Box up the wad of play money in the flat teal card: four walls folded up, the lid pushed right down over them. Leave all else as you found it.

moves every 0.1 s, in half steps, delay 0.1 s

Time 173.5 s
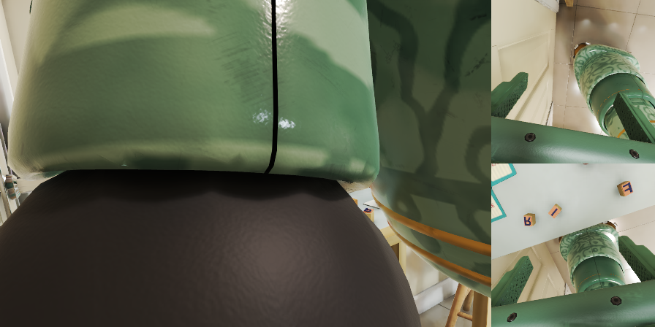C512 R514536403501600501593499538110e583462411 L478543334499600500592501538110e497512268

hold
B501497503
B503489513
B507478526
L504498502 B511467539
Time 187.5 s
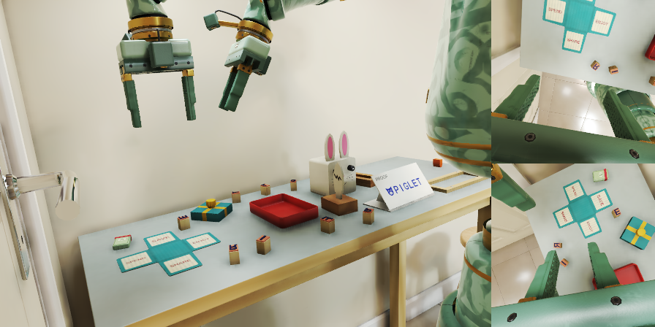C512 R490508420456588486470500595038e566440476 L464508397500600500587500548082e489426336

R500528500e501546506 L500528500e493548487
R498536500e499550506 L498536500e491552489
R500548500e497560506 L502548500e491560491
R500552500e497562508 L502552500e491564491
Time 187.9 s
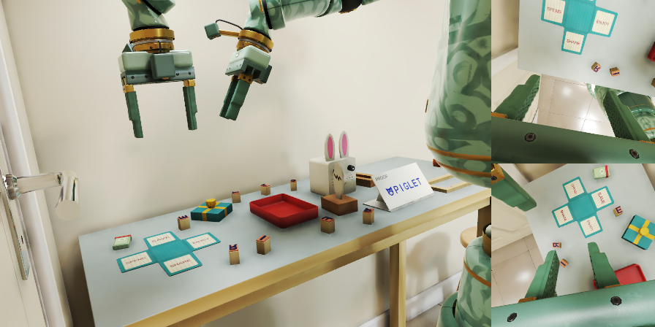C512 R490513420456589486470500595038e566449477 L464514398500600500587500548082e488434334

R500550500e497558508 L500548502e491560493
R502544500e495554509 L500544500e491554493
R502544500e495554509 L502546500e491554493
R500542500e495550509 L502542500e491552493
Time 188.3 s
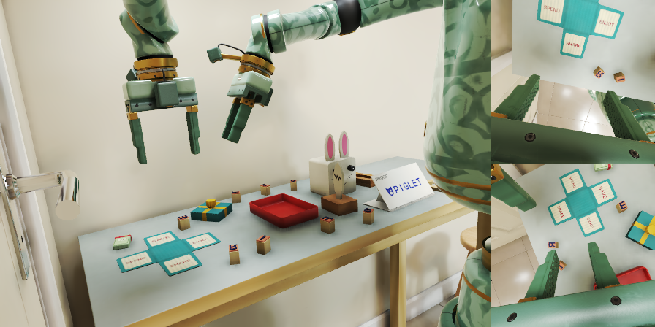C512 R490524420456589486470500595038e565461478 L464525398500600500587500549082e485447333

R500542500e495550507 L502542500e491550495
R500534500e495544509 L500536500e491544495
R502538500e493546509 L500540500e491546495
R502542500e493550509 L500542500e489550495
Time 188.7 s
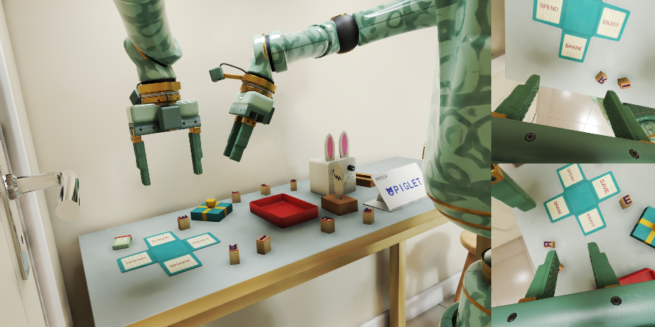C512 R490533420456589486470500595038e563472480 L464534398500600500587500549082e484457332

R502544498498500498500e493550509 L502542500e489550495
R500542500e491548509 L502540500e489548495
R500540500e491550509 L500540500e489550495
R502542500e491552509 L500542500e489550495
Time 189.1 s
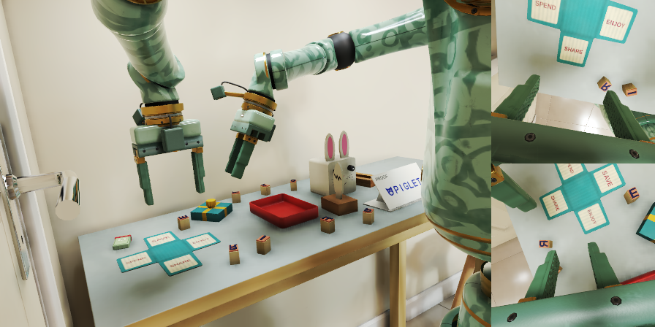C512 R490542420456589485470501595038e562482482 L464542398500600500587500549082e482468331

R500542500e491550509 L502542500e489550495
R500540500e491548509 L502540500e489548493
R500538500e491548509 L502538500e489548493
R502538500e489548509 L500538500e489548495
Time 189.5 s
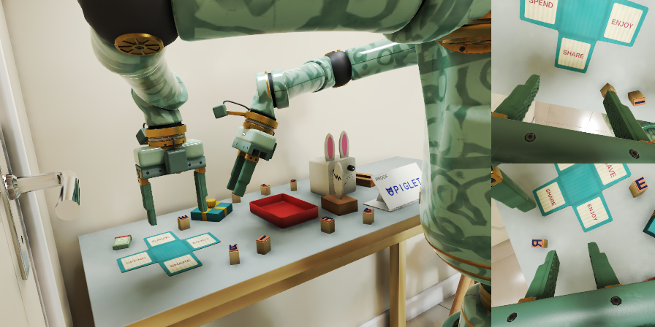C512 R490551420456589485470501595038e560493484 L464552398500600500587500549082e479478330

R502540500e489550509 L500538500e489550493
R502534500502500502500e489548509 L500534500e489548493
R500526498e487542509 L502526498e489544491
R502514498e491528507 L502514500e493530493
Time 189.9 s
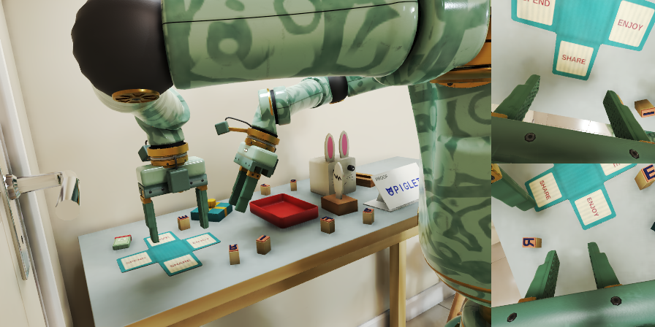C512 R490559420456589485470501595038e558503486 L464560398500600500587500549082e477489329

L502504500e497516494
L502498500502500502500
hold
hold
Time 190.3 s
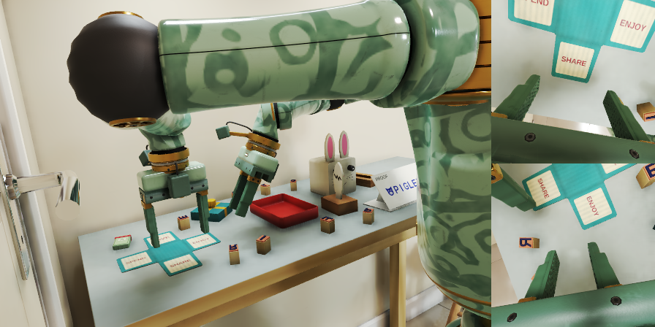C512 R490560420456588486470500595038e557506487 L464561398500600500587500549082e476493327

hold
hold
Le499476508
Le499454514
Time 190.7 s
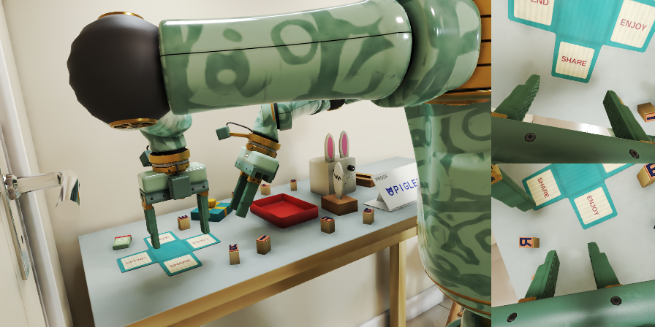C512 R490560420456588486470500595038e557506487 L464561397499600501587500549082e476493327

Le502444518
Le504446520
Le506444522
Le506450526
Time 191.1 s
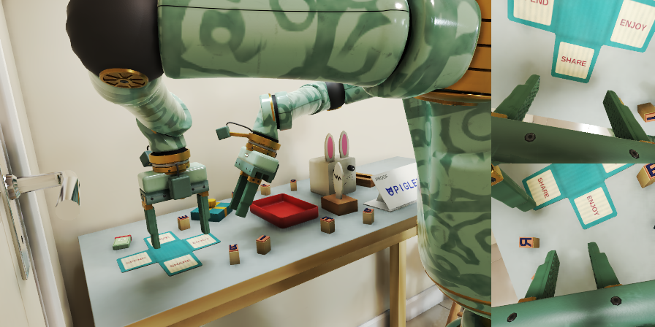C512 R490560420456588486470500595038e557506487 L465561398499600501587500548082e476482330

Le508450525
L500498498
Le503486510
L502500498
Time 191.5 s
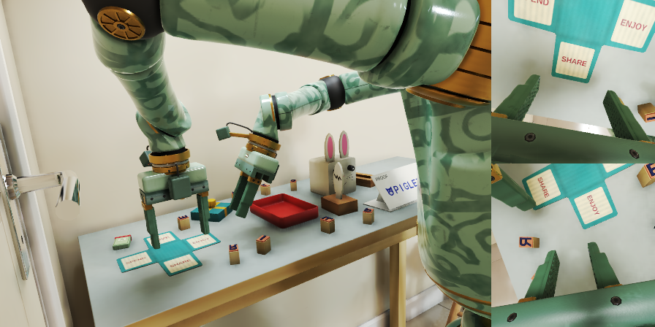C512 R490561420456589486470500595038e557506487 L464561398499600501587500548082e478473335

hold
hold
hold
Re494474501
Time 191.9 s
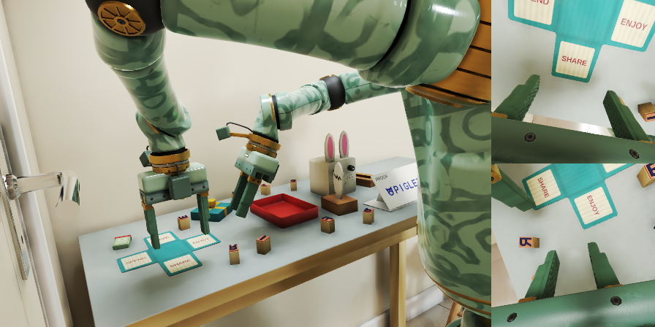C512 R490560420456589486470500595038e557506487 L465561398499600501588500548082e478472335

Re490448499
Re490436497
Re491440493
hold
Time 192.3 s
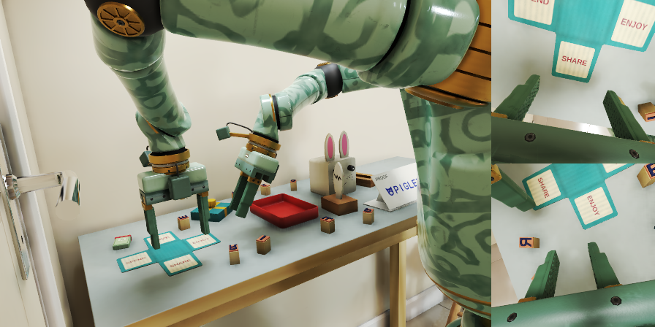C512 R490560420456588486470500595038e555498486 L465561397499600501588500548082e478473335

hold
hold
hold
L500530498496500498500e492530505
L498558498494500497500e487560507
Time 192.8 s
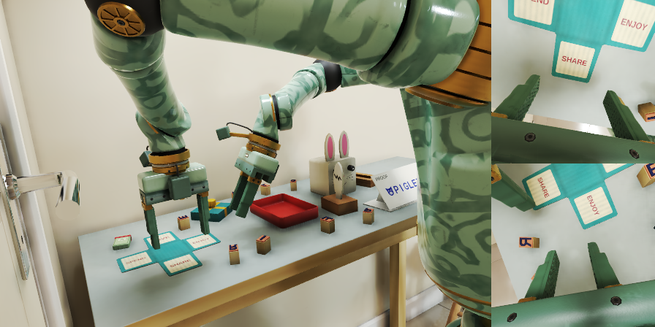C512 R490560420456588486470500595038e554494486 L464561398499600501588500548082e478473335

L498564498e488564501
L500546498e493550495
L502534498e495540494
L502524500e498530496
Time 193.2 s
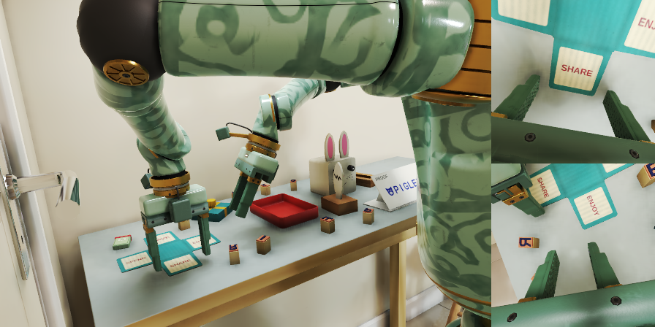C512 R490560420456588486470500595038e554494486 L464573397501600498587500548082e476484336

hold
L500506500
hold
hold
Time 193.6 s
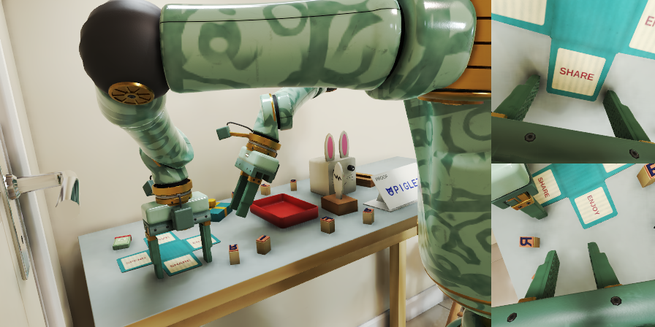C512 R490560420456588486470500595038e554494486 L464575397500600498587501549082e475488335

L500506500500502498480
hold
hold
hold
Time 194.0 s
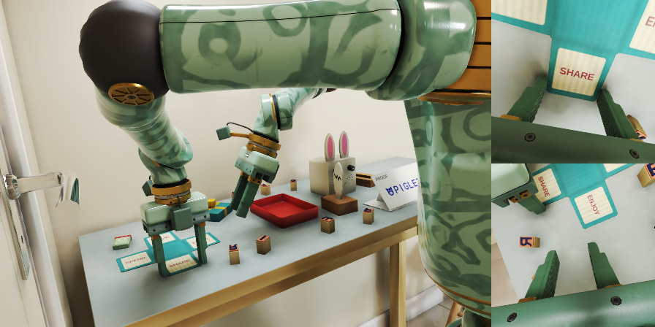C512 R490560420456588486470500595038e554494486 L464575397501600498588501548065e475488335

L504504500
L504502500500500498496
L504500498
L504498498500498500500
L504496498500500500500
L509494493500506500500
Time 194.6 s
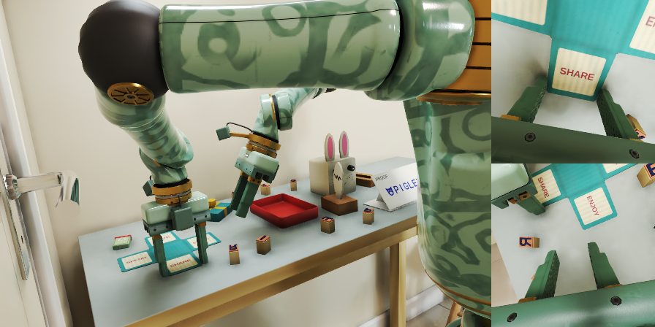C512 R490560420456588486470500595038e554494486 L464575397501600498587501548065e475488335

L519494484500512500500
L526496477500518500500
L530498473500522500500
L528500475500520498500
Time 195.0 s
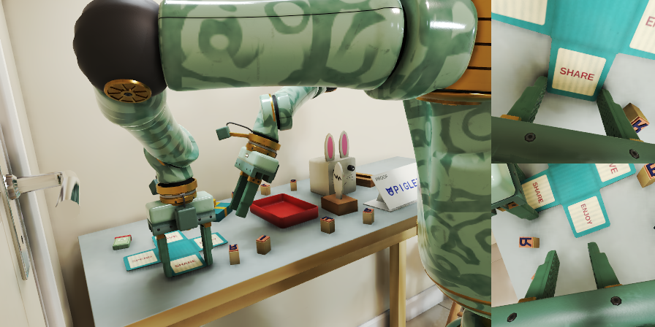C512 R490560420456588486470500595038e554494486 L467575394500600498591501542065e476487332

L522502482500516498500
L513502491
hold
hold
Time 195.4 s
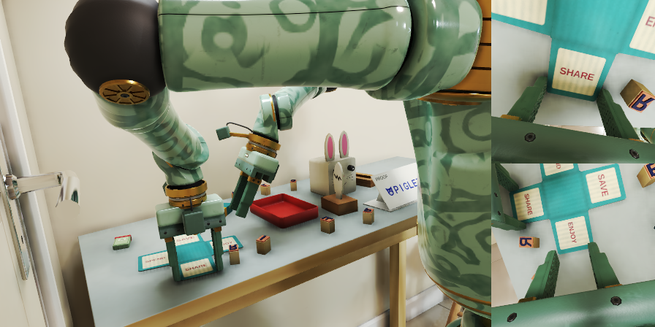C512 R490560420456588486470500595038e554494486 L472575390501600497595500531065e476487328

R494522497
R483544492
R479558490
R481556492
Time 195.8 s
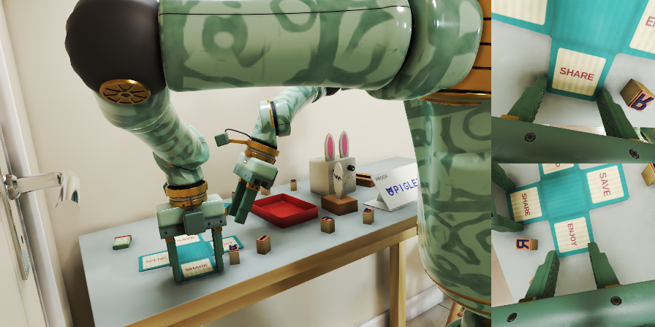C512 R488565419456589485469500595038e553497484 L472575390501600497595500531065e476487328

R487544495500500502500
R494528499e495514490
R498520498
R500516500
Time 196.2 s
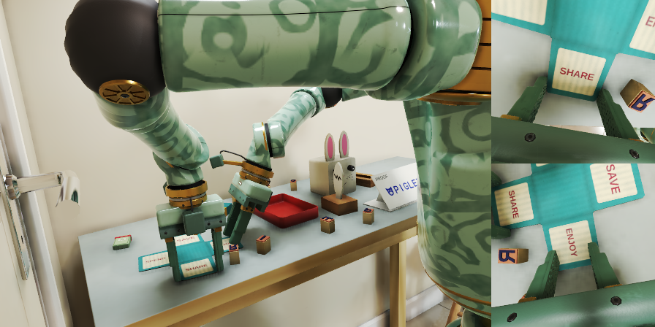C512 R485575418455588486469500595038e552504480 L472575390501600497595500531065e476487328

R500512500
hold
hold
hold
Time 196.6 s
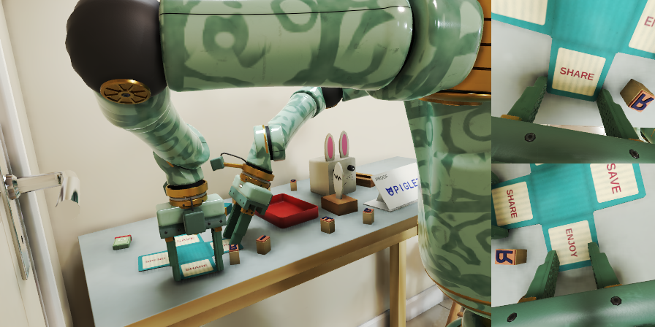C512 R485575418455588486469500595038e552504480 L472575390500600497595501531064e476487328

hold
hold
L502496500
L502492500
L502486502
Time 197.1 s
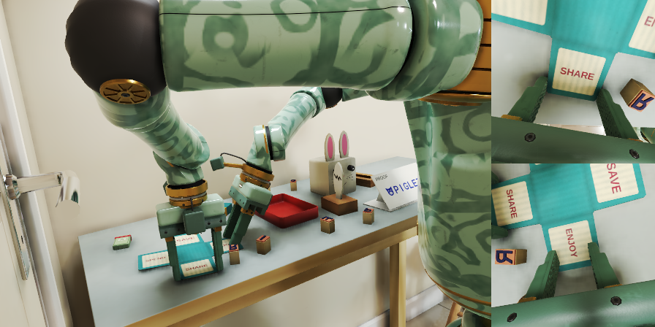C512 R485575418455588486469500595038e552504480 L471575390500600497595501531062e476487328

L500482504
L500486504500500498500
hold
hold
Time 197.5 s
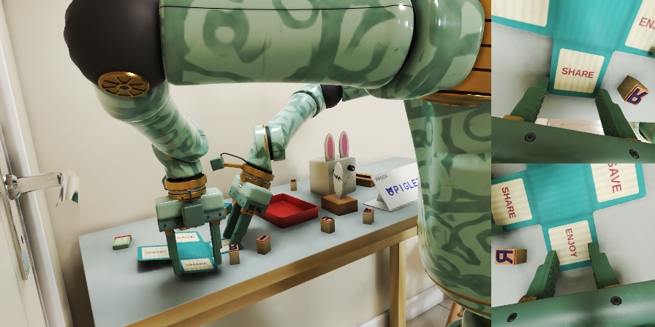C512 R485575418455588486469500595038e552504480 L472572390501600497595500532061e476486328

R500500500500500500500 L500500500500500500500
hold
hold
hold
hold
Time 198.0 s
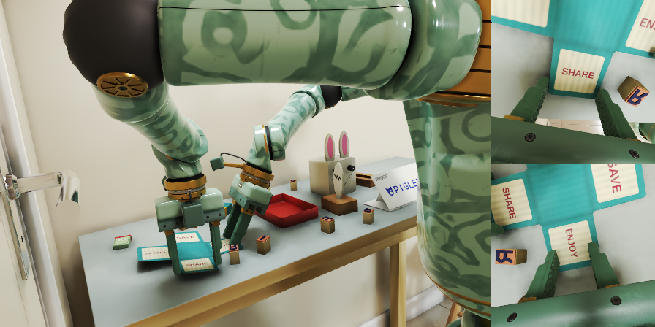C512 R485575418455588485469500595038e552504480 L471572391501600497595500532061e476486328

L500500500500500500521
hold
hold
hold
